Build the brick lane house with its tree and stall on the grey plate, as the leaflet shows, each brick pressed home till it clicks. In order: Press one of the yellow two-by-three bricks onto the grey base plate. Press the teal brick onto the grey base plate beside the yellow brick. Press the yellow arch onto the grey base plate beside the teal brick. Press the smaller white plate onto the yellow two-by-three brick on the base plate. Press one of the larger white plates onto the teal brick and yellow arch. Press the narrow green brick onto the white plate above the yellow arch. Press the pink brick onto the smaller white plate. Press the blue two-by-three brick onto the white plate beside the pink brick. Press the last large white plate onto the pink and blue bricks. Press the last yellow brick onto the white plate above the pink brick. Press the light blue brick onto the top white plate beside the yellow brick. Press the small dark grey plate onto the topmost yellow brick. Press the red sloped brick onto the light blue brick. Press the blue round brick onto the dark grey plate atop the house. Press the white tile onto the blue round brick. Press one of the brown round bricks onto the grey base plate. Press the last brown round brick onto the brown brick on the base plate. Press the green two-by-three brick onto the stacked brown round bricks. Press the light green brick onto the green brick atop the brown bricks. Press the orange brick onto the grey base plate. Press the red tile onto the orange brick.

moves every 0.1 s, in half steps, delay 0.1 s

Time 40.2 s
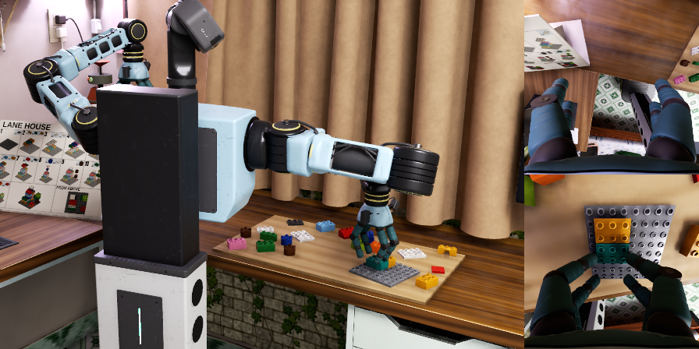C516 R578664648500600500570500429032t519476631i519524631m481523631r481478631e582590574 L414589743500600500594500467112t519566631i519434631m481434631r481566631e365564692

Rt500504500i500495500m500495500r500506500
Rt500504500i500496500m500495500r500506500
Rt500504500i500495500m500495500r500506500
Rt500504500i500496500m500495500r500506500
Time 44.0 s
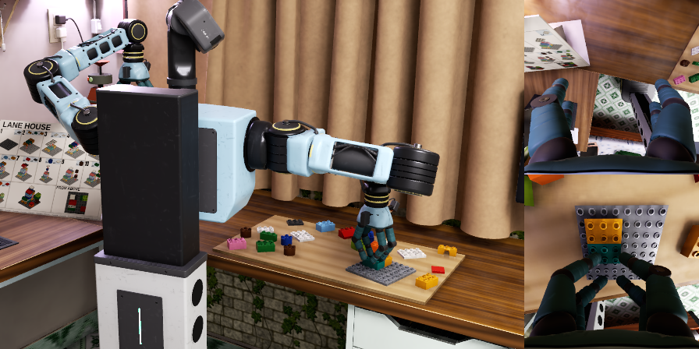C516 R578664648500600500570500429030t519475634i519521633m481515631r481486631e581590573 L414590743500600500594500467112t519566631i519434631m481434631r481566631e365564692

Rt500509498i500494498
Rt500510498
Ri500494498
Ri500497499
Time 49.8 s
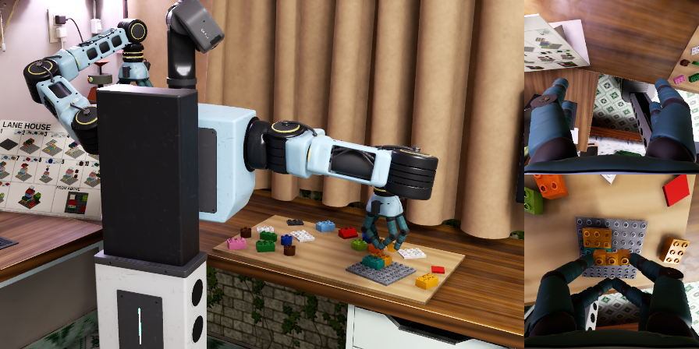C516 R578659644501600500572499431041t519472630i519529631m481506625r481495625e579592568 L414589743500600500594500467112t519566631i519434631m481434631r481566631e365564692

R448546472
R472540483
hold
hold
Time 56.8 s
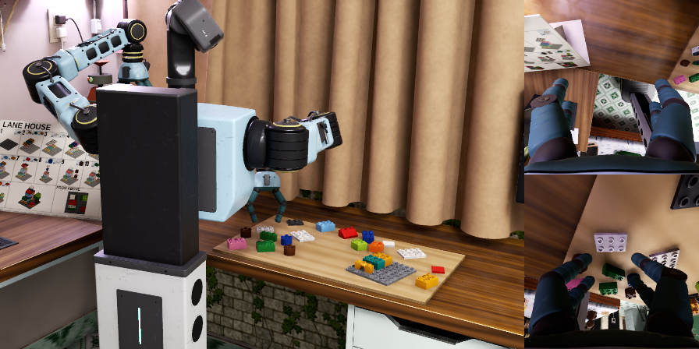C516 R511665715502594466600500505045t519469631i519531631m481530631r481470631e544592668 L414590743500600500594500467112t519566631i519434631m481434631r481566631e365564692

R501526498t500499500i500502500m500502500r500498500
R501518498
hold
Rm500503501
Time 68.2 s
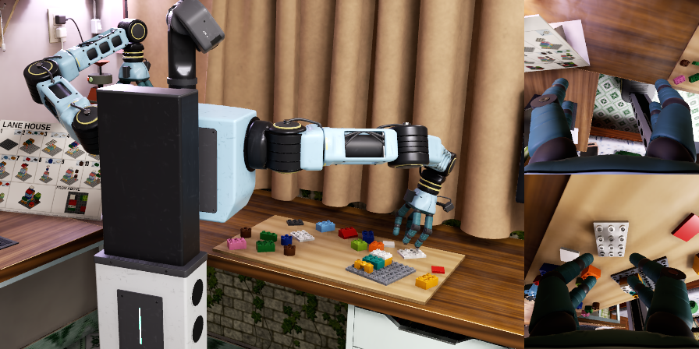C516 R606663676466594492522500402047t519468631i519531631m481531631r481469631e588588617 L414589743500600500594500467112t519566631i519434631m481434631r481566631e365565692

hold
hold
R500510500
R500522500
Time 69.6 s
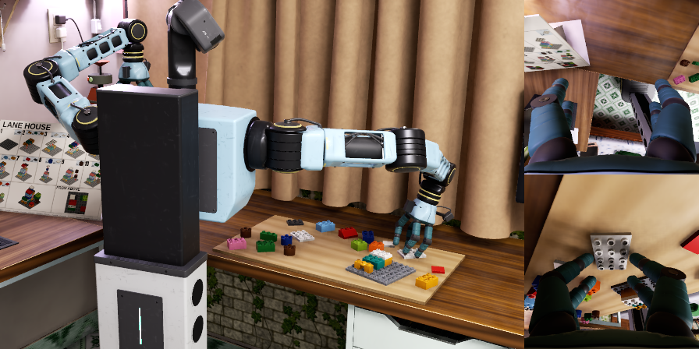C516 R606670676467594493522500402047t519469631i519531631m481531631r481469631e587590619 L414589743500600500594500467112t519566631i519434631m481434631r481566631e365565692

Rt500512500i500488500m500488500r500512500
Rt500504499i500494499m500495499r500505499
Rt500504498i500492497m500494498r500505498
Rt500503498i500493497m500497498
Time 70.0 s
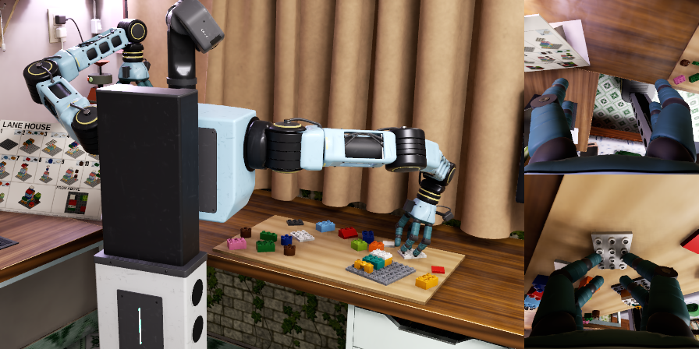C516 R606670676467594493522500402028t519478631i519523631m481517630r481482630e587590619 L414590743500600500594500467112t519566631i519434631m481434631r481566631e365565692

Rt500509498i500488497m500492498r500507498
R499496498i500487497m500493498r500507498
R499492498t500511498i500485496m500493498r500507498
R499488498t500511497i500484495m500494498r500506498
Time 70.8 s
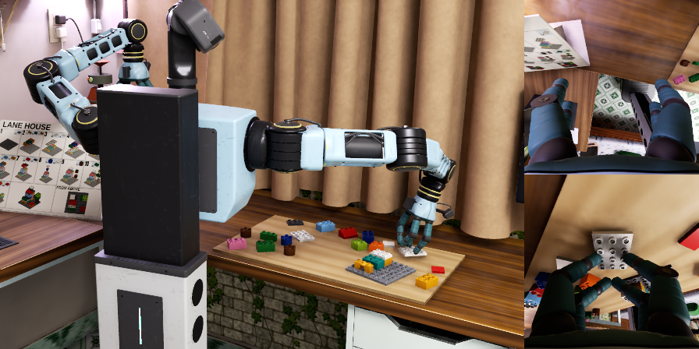C516 R606667676467594493522500402028t519479631i519524632m481507627r481493626e587589618 L414589743500600500594500467112t519566631i519434631m481434631r481566631e365565692

hold
hold
hold
R497488497
R492476493500498500500
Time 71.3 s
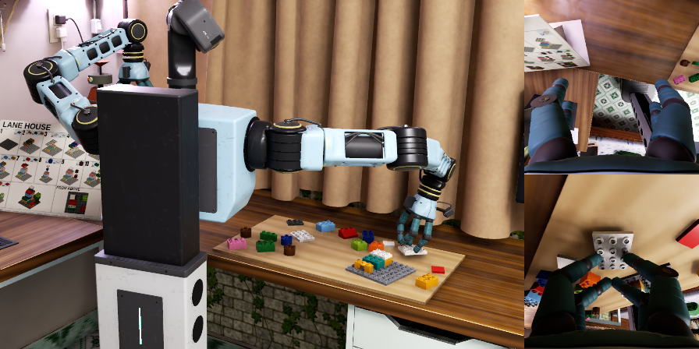C516 R606666676467594493522500402028t519479631i519524632m481506626r481493626e587589617 L414590743500600500594500467112t519566631i519434631m481434631r481566631e365565692

R481464486500492500500
R470456474500486500500
R457456462500480500500
R446458452500474500500t500515495i500475491m500494497r500506497
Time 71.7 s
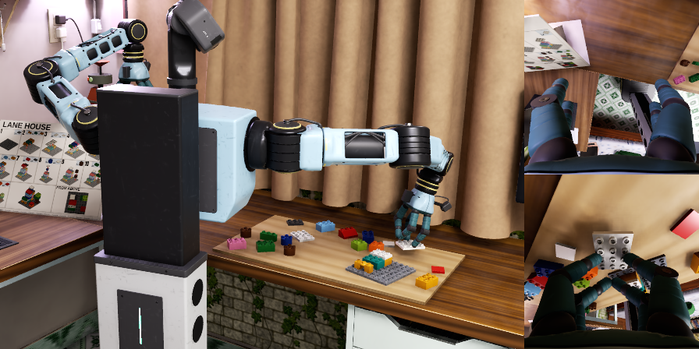C516 R603661673468594491527500404028t519479631i519524632m481506626r481493626e588586611 L414590743500600500594500467112t519566631i519434631m481434631r481566631e365565692

R436464443499470502500t500518493i500472488m500490495r500510495
R430470441499466502500t500520492i500468486m500487493r500513493
R429478439499464502500t500522491i500465484m500485492r500515492
R428484436499464502500t500524489i500462481m500483490r500517490
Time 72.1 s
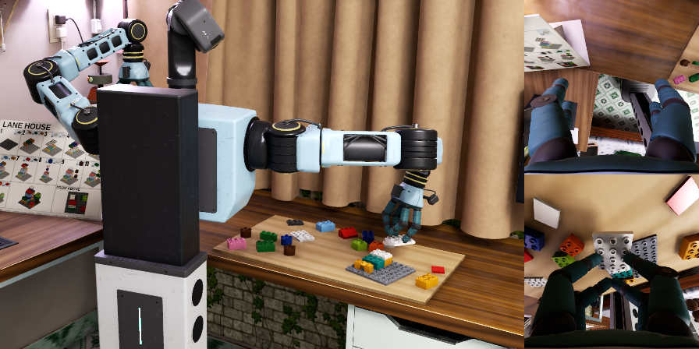C516 R593656664470594486543500410028t519480631i519524632m481505626r481494626e589586600 L414589743500600500594500467112t519566631i519434631m481434631r481566631e365565692

R428488436499464502500t500525489i500461480m500482489r500518489
R429492437499466502500t500526488i500461479m500481488r500519488
R434496442498468501500
R439502446498470501500
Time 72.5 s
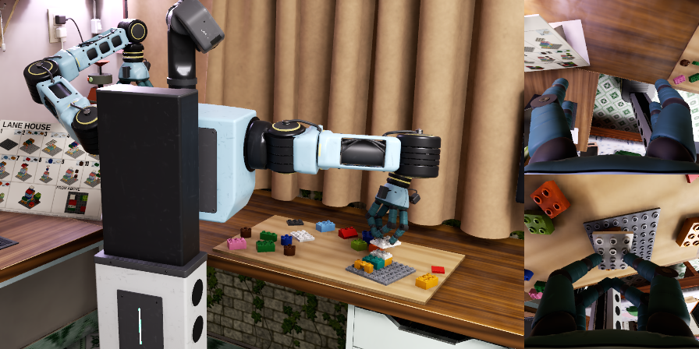C516 R582655654473594481559500419028t519480631i519524632m481505626r481495626e587587590 L414589743500600500594500467112t519566631i519434631m481434631r481566631e365565692

R448508453498474501500
R455514461499478502500
R469520472t500523490i500464482m500485491r500516491
R482524484499492502500t500521491i500467485m500488493r500513493
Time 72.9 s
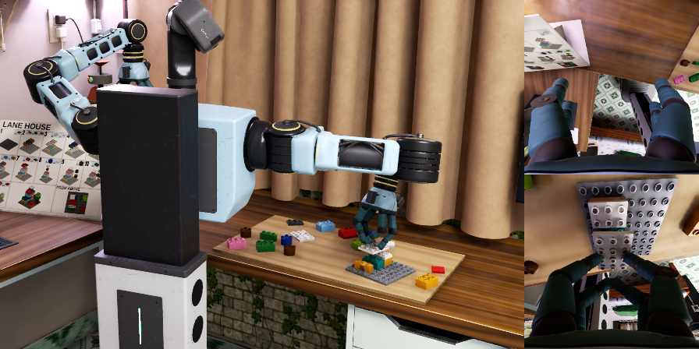C516 R575656648476594477569500427028t519480631i519524632m481505626r481495626e586588586 L414590743500600500594500467112t519566631i519434631m481434631r481566631e365565692

R492520491t500515495i500476491m500496498r500504498
Rt500513496i500479493m500499500r500502500
Rm500498499
hold
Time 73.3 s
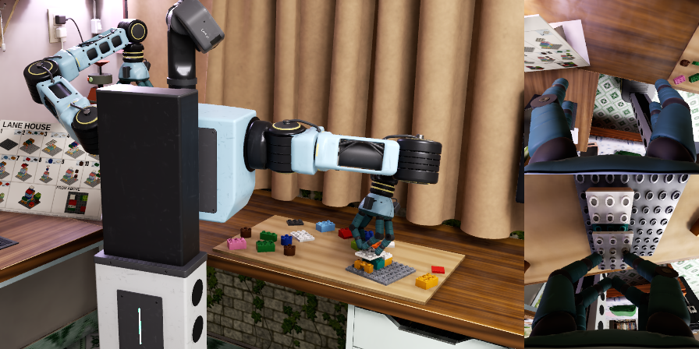C516 R574659647475594476570500429028t519479631i519524632m481506627r481493627e586588586 L414590743500600500594500467112t519566631i519434631m481434631r481566631e365565692

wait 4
R499502504
R498506508500502500500
R498510508
R499510504
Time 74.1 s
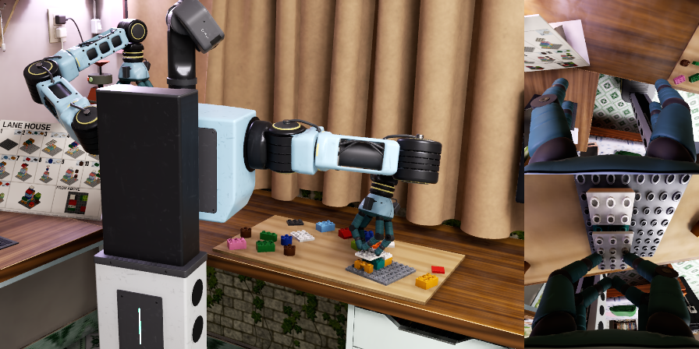C516 R574660648475594476570500428028t519479631i519524632m481507627r481493627e587588587 L414589743500600500594500467112t519566631i519434631m481434631r481566631e365565692

R500510500
R499510498
hold
R500504500
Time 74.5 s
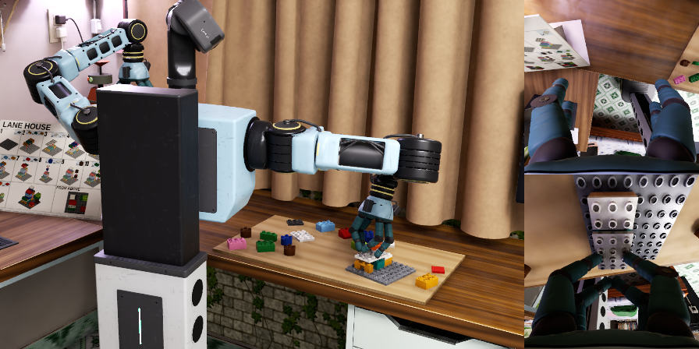C516 R574661648475594476569500428028t519479631i519524632m481507627r481493627e587588588 L414590743500600500594500467112t519566631i519434631m481434631r481566631e365565692

R500502500
hold
R498504499
R499506498
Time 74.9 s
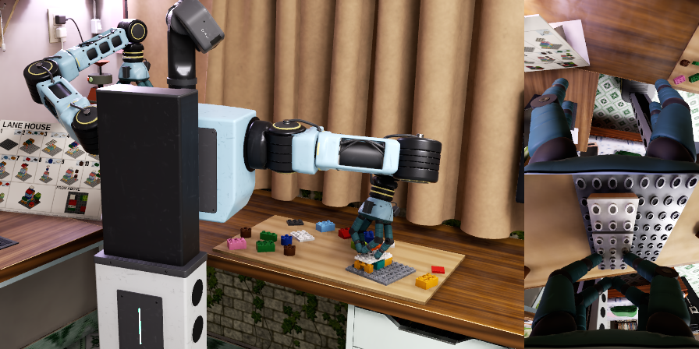C516 R574662648475594476569500428028t519479631i519524632m481507627r481493627e587588588 L414590743500600500594500467112t519566631i519434631m481434631r481566631e365565692

R499508498
R499508498t500514496i500477492m500495498r500505498
Rt500517494i500473490m500492496r500508496
Rt500519493i500470487m500489494r500511494
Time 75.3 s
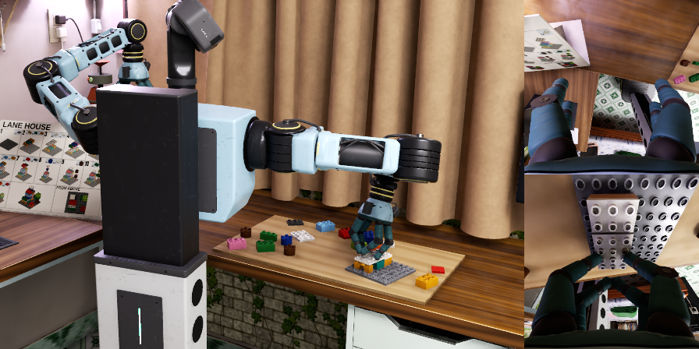C516 R574663648475594476569500428028t519480631i519524632m481506627r481494627e587588588 L414590743500600500594500467112t519566631i519434631m481434631r481566631e365565692

Rt500521491i500466485m500486492r500514492
Rt500523490i500463482m500483490r500516490
Rt500525488i500460479m500481487r500519487
Rm500481488r500519488
hold
R501500498
R499494498
hold
R499496498
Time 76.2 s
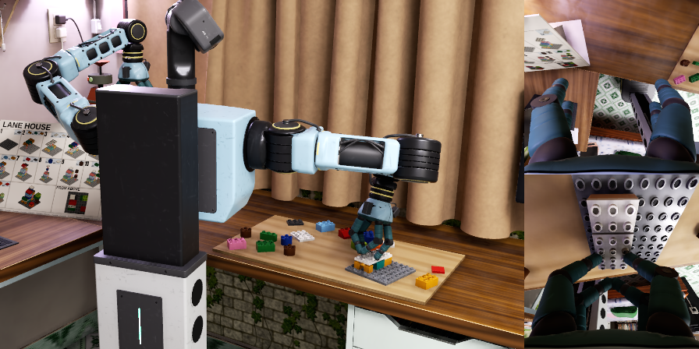C516 R574662648475594476569500428028t518480631i519524632m481505626r481495626e587588588 L414590743500600500594500467112t519566631i519434631m481434631r481566631e365565692

R499500498t500520492i500468485m500488493r500511493
R499504498t500514496i500477492m500497499r500503499
R499506498t500513496i500479492m500498499r500501499
R501506498i500479493
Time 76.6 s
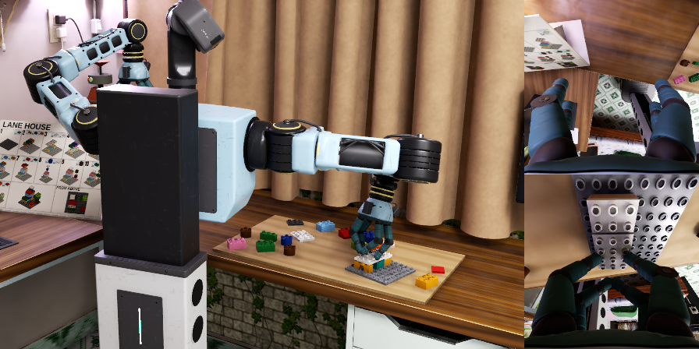C516 R574663648475594476569500428028t518480631i519524632m481506626r481494627e587588588 L414589743500600500594500467112t519566631i519434631m481434631r481566631e365565692

R501506498t500515495i500475491m500494497r500506497
Rt500518493i500471488m500491495r500510495
Rt500520492i500468486m500488493r500513493
Rt500522490i500465483m500485491r500515491
Rt500524489i500462481m500482489r500518489
R501506498t500525488i500460479m500481488r500519488
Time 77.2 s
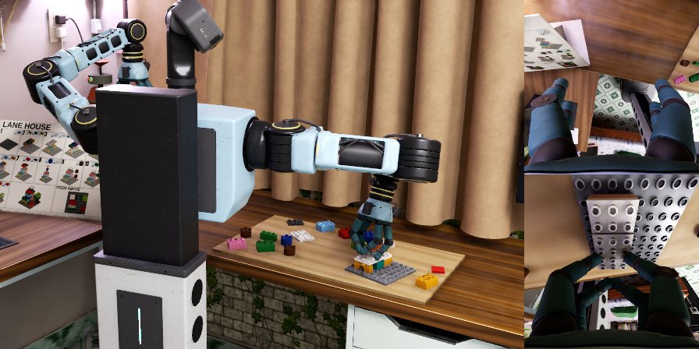C516 R574663648476594476569500428028t518480631i519524632m481505626r481495626e587588588 L414590743500600500594500467112t519566631i519434631m481434631r481566631e365565692

hold
R501500498
R499494498
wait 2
R499500498t500520492i500468486m500488494r500512494
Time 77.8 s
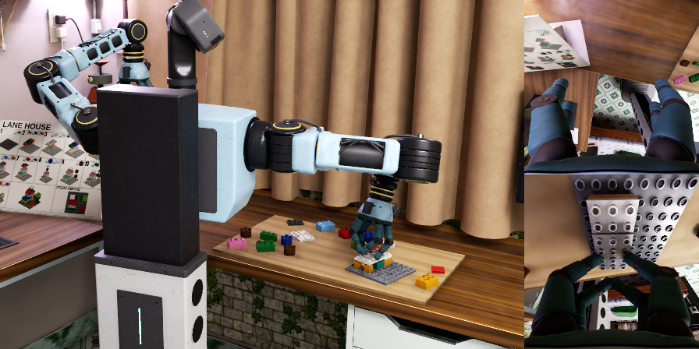C516 R574662648475594476569500428028t518480631i519524632m481505626r481495626e587588588 L414590743500600500594500467112t519566631i519434631m481434631r481566631e365565692

R498504499t500514496i500477492m500497499r500503499
R498506499t500513497i500479493m500499500r500501500
R500508500t500513496m500498499r500502499
Ri500477492m500496498r500504498
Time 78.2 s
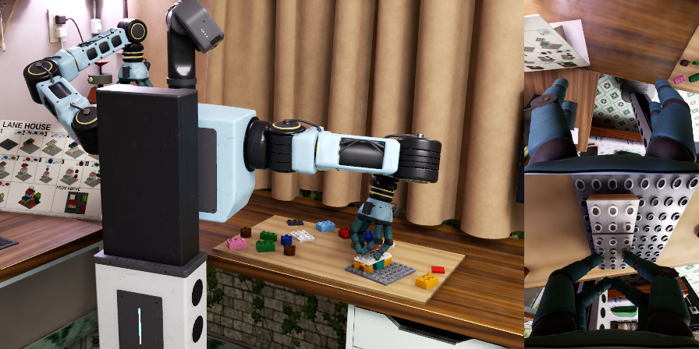C516 R574663648475594476569500428028t518480631i519524632m481506627r481493627e587588588 L414589743500600500594500467112t519566631i519434631m481434631r481566631e365565692

Rt500516494i500473490m500492496r500508496
Rt500518493i500469487m500489494r500511494
Rt500521491i500466485m500486492r500514492
Rt500523490i500463482m500483490r500517490
Rt500525488i500460479m500481488r500519488
R501508498
R499512498
R499520496499500502500
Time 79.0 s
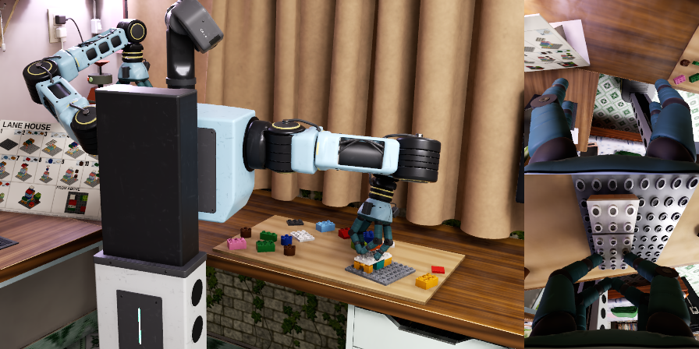C516 R574663648476594476569500428028t518480631i519524632m481505626r481495626e587588588 L414590743500600500594500467112t519566631i519434631m481434631r481566631e365565692

R499528496
R497534495
R498532493
R500530494
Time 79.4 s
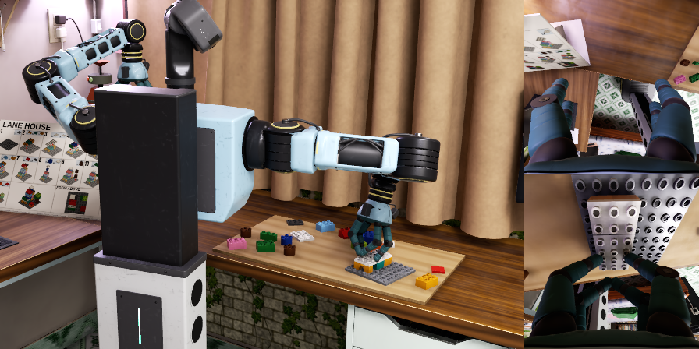C516 R573664648477594477569499428028t518481630i519525631m481505626r481495626e587588589 L413590743500600500594500467112t519566631i519434631m481434631r481566631e365565692

hold
hold
hold
R502514494t501521492i500462483m500485491r500515491
R503500497t501508497i500478493m500500499r500500499
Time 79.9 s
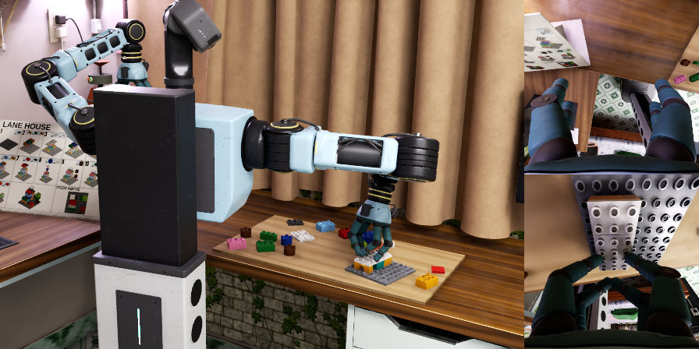C516 R573664648477595477569499428028t518481630i519525631m481505626r481494626e587588589 L413590743500600500594500467112t519566631i519434631m481434631r481566631e365565692

R503494497t501493500i500499499m500519504r500481504
R501490498499502504500t501488501i500507500m500526505r500475505
R492480506500506500500t500487501i500509500
R479470514502512499500t500491501i500510501
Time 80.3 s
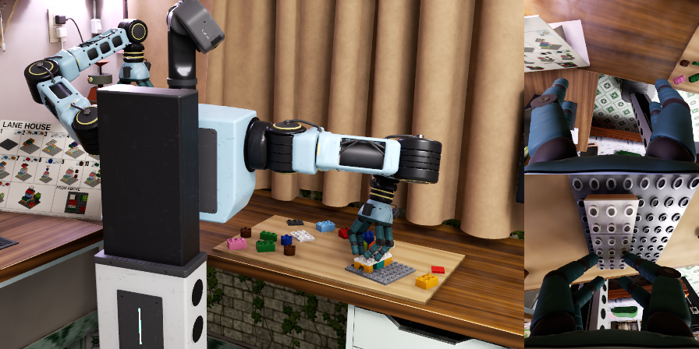C516 R574663649475594476568500427042t519470631i519528631m481526631r481474631e587588588 L414590743500600500594500467112t519566631i519434631m481434631r481566631e365565692

R454468534506526495500t500498500i500504500r500494500
R431474556507542492500i500501500
R407480578508556488500i500499500
R390486592509566484500
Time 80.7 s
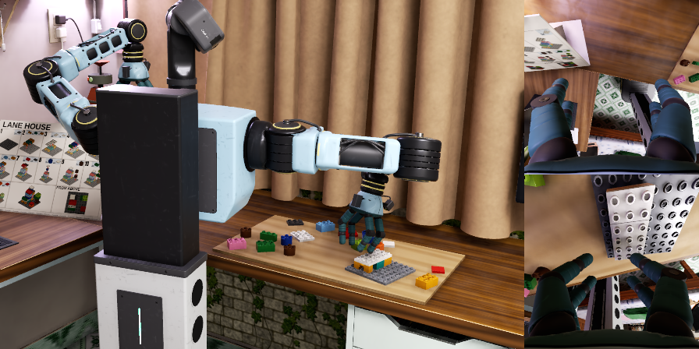C516 R565659656476596484554499416048t519468631i519532631m481531631r481469631e588587591 L414589743500600500594500467112t519566631i519434631m481434631r481566631e365565692

R380490597510570482500
R375494600510574482500e506490611
R373496601508574481500e495488632
R372498603505576483500e483486652
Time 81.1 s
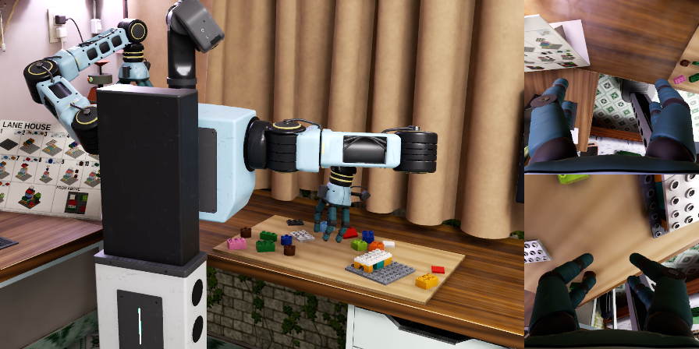C516 R547658672482598495519499402047t519468631i519532631m481531631r481468631e589586607 L414589743500600500594500467112t519566631i519434631m481434631r481566631e365565692

R374502604503576482500e466490665
R375506602501574482500e448494670
R380508597500570481500e430498667
R387512591499564483500e418500653
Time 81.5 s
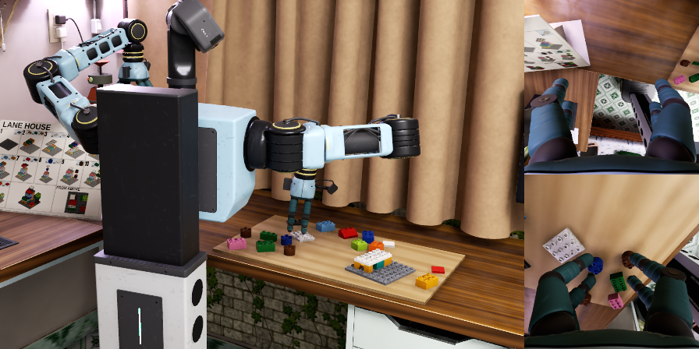C516 R528658688492600500479498402047t519468631i519532631m481531631r481468631e582585633 L414590743500600500594500467112t519566631i519434631m481434631r481566631e365564692

R401516578498556485500
R419522565499548489500
R447528544500532492500
R470534522501518496500
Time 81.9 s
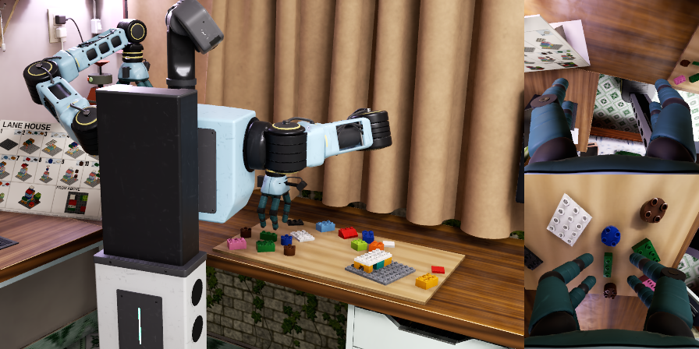C516 R515661700500600499453499412047t519468631i519532631m481531631r481468631e570586651 L414590743500600500594500467112t519566631i519434631m481434631r481566631e365565692

R487528509
hold
R500506500502502501500
R501502498
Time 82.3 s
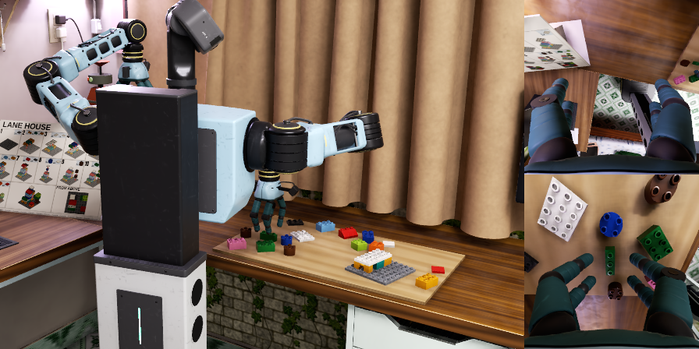C516 R513665701500600500450500413047t519468631i519532631m481531631r481468631e568588653 L414590743500600500594500467112t519566631i519434631m481434631r481566631e365565692

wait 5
R503500497
hold
hold
hold
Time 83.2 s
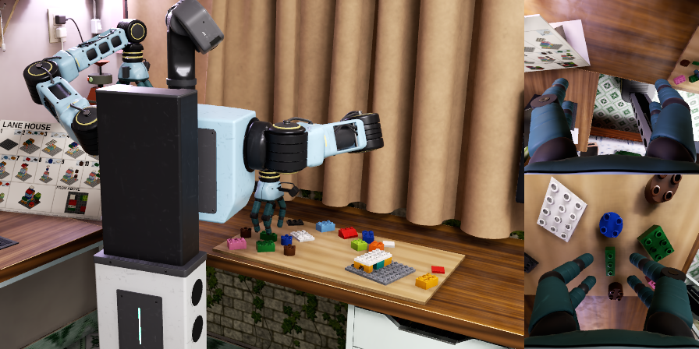C516 R513665701500600500450500413047t519468631i519532631m481531631r481468631e569588653 L414590743500600500594500467112t519566631i519434631m481434631r481566631e365565692

hold
Rt500512500i500488500m500488500r500512500
hold
Rt500502500i500498500m500498500r500502500
Rt500507498i500488497m500488497r500511497
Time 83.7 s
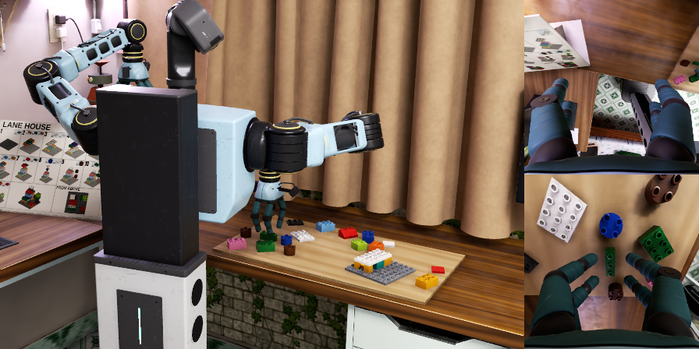C516 R513665701500600500450500413029t519478631i519523631m481522631r481477631e569588653 L414590743500600500594500467112t519566631i519434631m481434631r481566631e365565692

Rt500503500i500497500m500497500r500503500
Rt500509498i500487496m500487496r500513496
Rt500515495i500478491m500478490r500522491
Rt500499501i500502501m500503501r500498501
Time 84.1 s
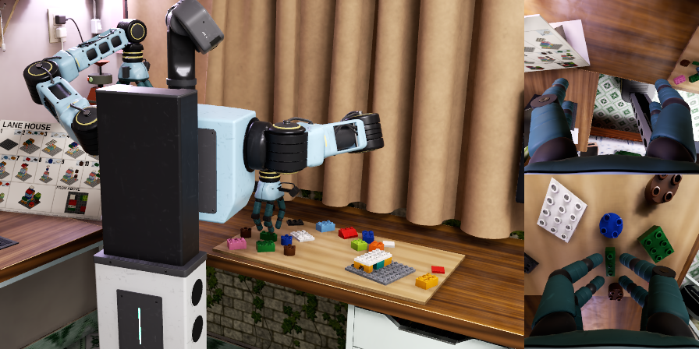C516 R513665701500600500450500413008t519487629i519511628m481510628r481489627e569588653 L414590743500600500594500467112t519566631i519434631m481434631r481566631e365565692

R502504499
R502516501
R504524501i500507502
R502528501
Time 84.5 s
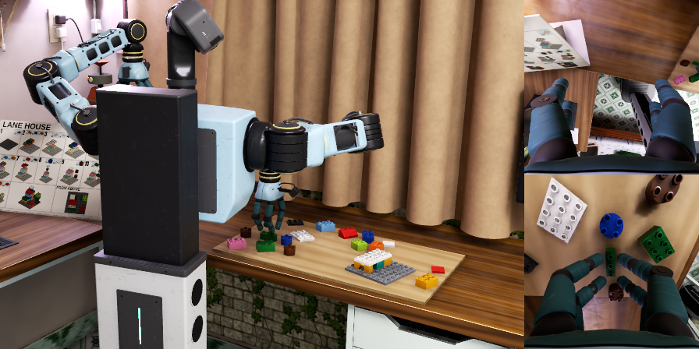C516 R514666701500600500450500413020t519481631i519517630m481518631r481482630e568589653 L414590743500600500594500467112t519566631i519434631m481434631r481566631e365565692

R501526498
R501520498
hold
hold
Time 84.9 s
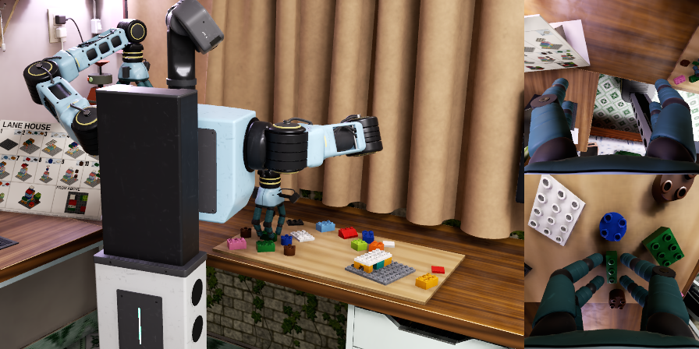C516 R514670701500600500450500413022t519481631i519519631m481519631r481481631e568590653 L414590743500600500594500467112t519566631i519434631m481434631r481566631e365565692

hold
hold
R501500498t500505500i500496500m500495500r500504500
hold
Rt500505500i500496500m500495500r500504500
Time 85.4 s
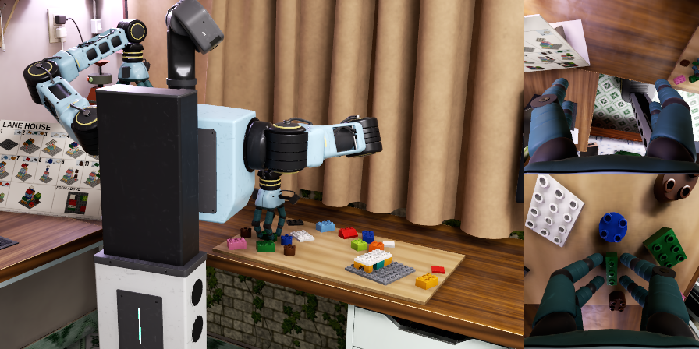C516 R514671701500600500450500413016t519484631i519517631m481516631r481483631e568590653 L414590743500600500594500467112t519566631i519434631m481434631r481566631e365565692

Rt500505500i500496500m500495500r500504500
Rt500502500i500495500m500495500r500504500
Ri500499500m500498500r500501500
Rt500509496i500486494m500486494r500513494
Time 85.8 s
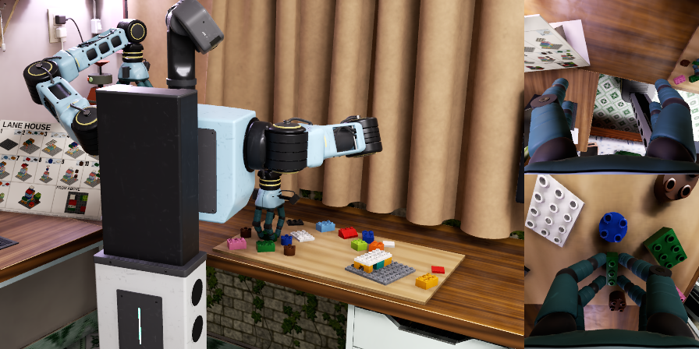C516 R514671701500600500450500413013t519486632i519515632m481514632r481485631e568590653 L414590743500600500594500467112t519566631i519434631m481434631r481566631e365565692

Rt500517491i500475487m500475486r500525487
R501496498t500520490i500471484m500472483r500528484
R501480496m500472484
R507458492500502500500t500520490i500469482m500470482r500529483
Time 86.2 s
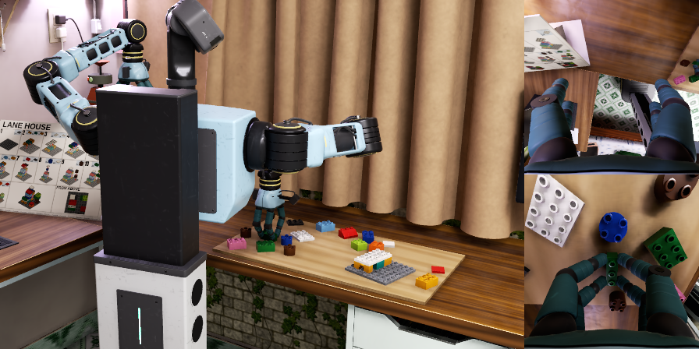C516 R514671701500600500450500413009t519488630i519514631m481512631r481487630e568590653 L414590743500600500594500467112t519566631i519434631m481434631r481566631e365565692

R527436475500504500500t500520489i500469481m500470481r500530482
R550420453500508500500
R579422426500510500500
R600430405500514500500i500468480m500469480r500531481e582464376
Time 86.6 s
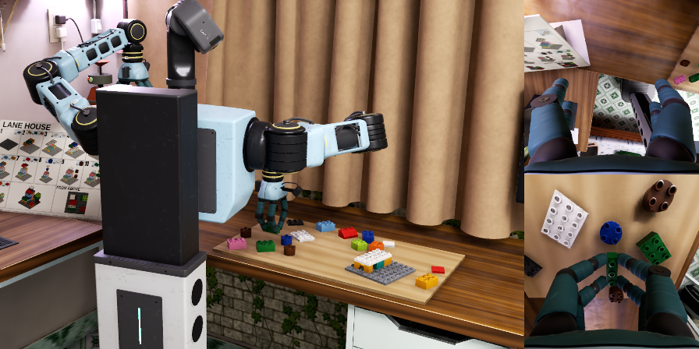C516 R520660696500600501447501415009t519489630i519514631m481512631r481487630e575585646 L414590743500600500594500467112t519566631i519434631m481434631r481566631e365565692

R616446389498516499500e581474351
R622458382498518499500t500521489i500467480m500468480r500532481e569486335
R625472379498518499500e556502318
R625480377498518501500e536516308
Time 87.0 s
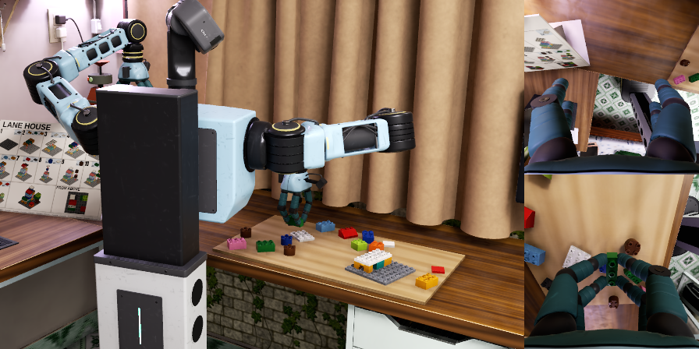C516 R538652679500600501440501420009t519488630i519514630m481512631r481487630e587582621 L414590743500600500594500467112t519566631i519434631m481434631r481566631e365565692

R626490375496516501500
R625498377496516499500
R622508382496516499500
R611518392498516499500
